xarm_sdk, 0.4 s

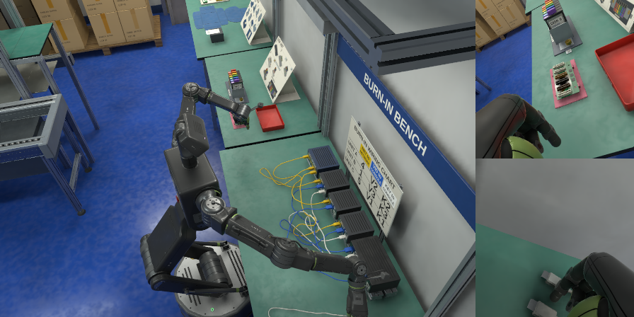R 445 -698 16, 8 -6 -99, -50 -87 1, 16, tips 15 25 124, 15 69 125, 7 43 74, -10 40 66, -22 39 59. L 427 404 171, 17 1 -99, 1 -100 0, 9, tips 15 -30 124, 15 -64 125, 6 -43 74, -10 -41 66, -21 -39 60. Base. Camera -103 -1103 1498, 21 68 -70, 93 -37 -8
right.set_servo_cartesian([445.4, -698.0, 15.7, 179.5, -5.8, -29.6])
right.set_gripper_position(142)
right.move_thumb(15.2, 25.1, 123.9)
right.move_index(15.3, 68.9, 125.4)
right.move_middle(6.6, 43.4, 73.7)
right.move_ring(-9.8, 40.0, 66.0)
right.move_little(-21.7, 39.1, 59.4)
left.set_servo_cartesian([427.2, 403.9, 171.1, -179.7, -9.7, 0.4])
left.set_gripper_position(79)
left.move_thumb(15.0, -29.8, 124.4)
left.move_index(15.3, -64.4, 125.3)
left.move_middle(5.8, -43.1, 73.7)
left.move_ring(-10.3, -40.7, 66.4)
left.move_little(-21.0, -39.1, 59.8)
base.move(0.0, 0.0, 0.0)

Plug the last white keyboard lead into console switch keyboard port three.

right.set_servo_cartesian([444.7, -697.3, 12.4, 179.4, -5.8, -29.6])
right.set_gripper_position(98)
right.move_thumb(15.2, 28.1, 124.9)
right.move_index(15.3, 63.9, 125.4)
right.move_middle(6.4, 43.4, 73.5)
right.move_ring(-9.9, 40.6, 65.3)
right.move_little(-21.5, 39.2, 59.4)
left.set_servo_cartesian([427.0, 404.3, 171.0, -179.8, -9.7, 0.4])
left.set_gripper_position(75)
left.move_thumb(14.8, -29.6, 124.5)
left.move_index(15.1, -64.2, 125.2)
left.move_middle(5.7, -43.2, 73.8)
left.move_little(-20.7, -39.1, 60.0)
base.move(0.1, 0.0, 0.0)
